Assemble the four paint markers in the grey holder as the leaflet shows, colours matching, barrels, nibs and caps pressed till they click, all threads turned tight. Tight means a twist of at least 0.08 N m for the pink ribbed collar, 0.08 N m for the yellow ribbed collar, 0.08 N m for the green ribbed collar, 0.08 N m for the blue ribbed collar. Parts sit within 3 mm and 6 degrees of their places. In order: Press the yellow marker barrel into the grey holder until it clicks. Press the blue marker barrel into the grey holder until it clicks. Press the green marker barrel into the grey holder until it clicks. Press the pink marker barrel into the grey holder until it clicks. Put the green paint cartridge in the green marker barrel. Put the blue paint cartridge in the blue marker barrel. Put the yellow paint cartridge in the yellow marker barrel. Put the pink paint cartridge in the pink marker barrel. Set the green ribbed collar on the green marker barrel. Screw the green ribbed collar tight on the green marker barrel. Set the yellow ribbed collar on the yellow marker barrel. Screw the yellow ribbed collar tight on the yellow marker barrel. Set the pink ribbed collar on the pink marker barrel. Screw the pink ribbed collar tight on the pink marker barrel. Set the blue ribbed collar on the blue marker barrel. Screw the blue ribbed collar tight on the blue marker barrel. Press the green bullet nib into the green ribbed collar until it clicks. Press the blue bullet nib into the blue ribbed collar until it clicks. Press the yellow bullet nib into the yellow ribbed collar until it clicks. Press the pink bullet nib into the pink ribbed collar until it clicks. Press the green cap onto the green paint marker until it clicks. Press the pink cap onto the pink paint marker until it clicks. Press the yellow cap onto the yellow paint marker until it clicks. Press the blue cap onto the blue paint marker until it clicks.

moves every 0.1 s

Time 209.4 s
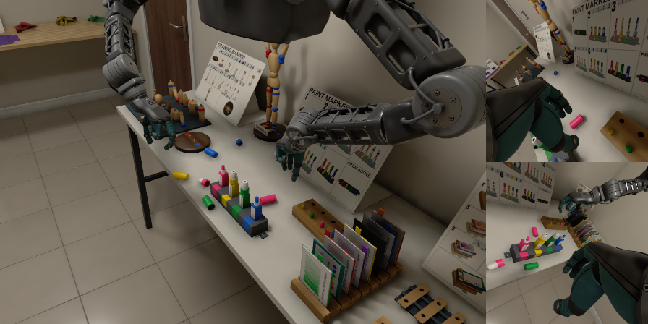C533 R441640487496599488593500463049t515515624i524579625m506579625r490540566e401558580 L537653470500600501529501404040t515481624i524426626m507426625r490460566e583560383

R519528521499479501500 L528504489500472501500
R516522517499483500500 L523504491500477500500
R512518514500487500500 L517503493500483500500
R510516511500488500500 L514503493499485500500
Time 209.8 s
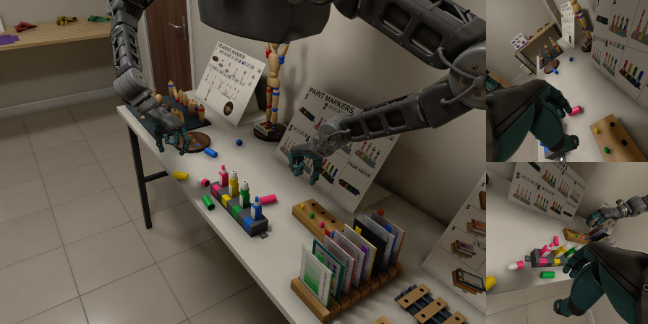C533 R448650494499599486599500487049t515515624i524579625m506579625r490540566e403563578 L546654467499600501557501418040t515481624i524426626m507426625r490460566e596549387

R510515510500488500500 L515503494499484500500
R510515511500489501500 L515502495500484500500
R510516511500489501500 L515502494500484500500
R511517511499488500500 L515503494500484500500
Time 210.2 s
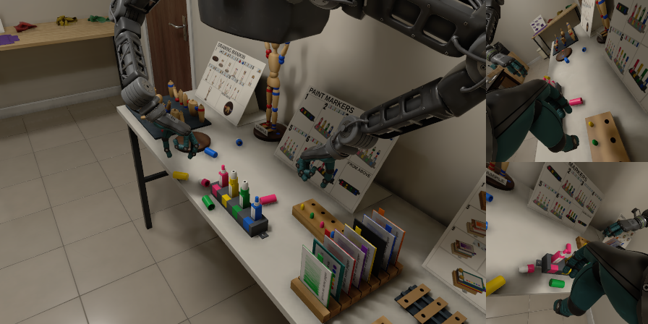C533 R453657498501599486600500505049t515515624i524579625m506579625r490540566e405567576 L552655464500600501575500434040t515481624i524426626m507426625r490460566e602543392

R511516511499488500500 L516503495500484500500
R510516512500488500500 L515502495499484501500
R514521514500484500500 L516503493499480501500
R519531520499477500500 L521504492500474500500e502499502
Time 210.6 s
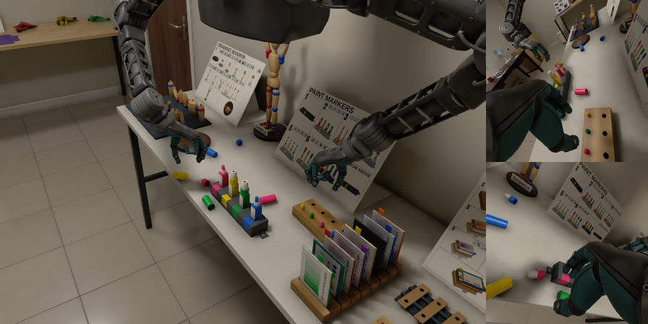C533 R459666504504599485596500528049t515515624i524579625m506579625r490540566e407572574 L560656461500600500591500458040t515481624i524426626m507426625r490460566e605540395

R521536522499474499500 L522503492501473500500
R519535520499475499500 L517502493500476501500
R514530515499478500500 L512502496500481500500e502505505
R510525511499482500500 L507502499500487500500e501505503
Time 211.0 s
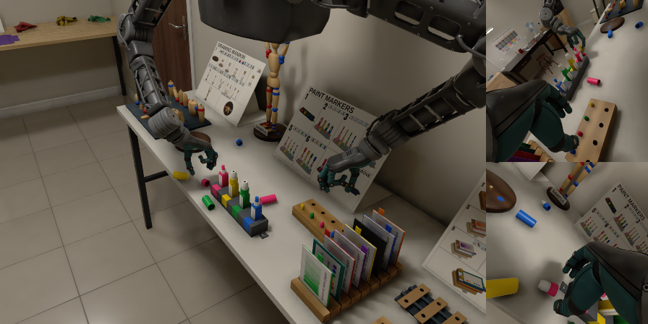C533 R467680512510598486580500560049t515515624i524579625m506579625r490540566e411580567 L567657458500600501599501490040t515481624i524426626m507426625r490460566e606541397

R506520506500487500500 L502501498499492500500
R502515503500493500500
R501510501500497500500
hold
